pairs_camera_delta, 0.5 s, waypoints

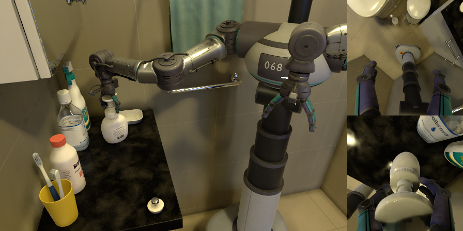R -216 -25 873, 3 85 52, -80 -29 52, 45, tips 0 -29 96, 8 27 97, -8 27 97. L 251 9 552, 4 85 52, -84 -26 48, 83, tips 0 50 96, 8 -49 97, -8 -49 97. Camera 555, -4 -85 -52

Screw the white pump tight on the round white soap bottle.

R: position x=+0 y=+6 z=+3 rotation rx=-0.1 ry=+0.1 rz=-0.2 grip=-16 thumb thumb_x=+0 thumb_y=+10 thumb_z=-1 index index_x=+0 index_y=-9 index_z=-2 middle middle_x=+0 middle_y=-10 middle_z=-1 | L: position x=-1 y=+0 z=+0
